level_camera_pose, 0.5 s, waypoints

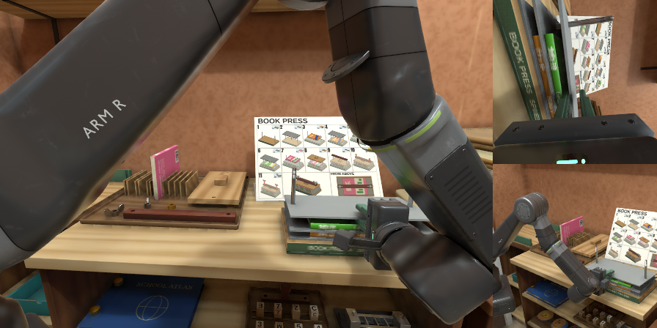R 241 229 473, 6 11 99, 1 -99 11, 18. Base. Camera 1118, 0 24 97, 100 0 0
R560557368506511599501401511018 B500500500

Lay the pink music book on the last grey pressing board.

R558551358502515599498401515017
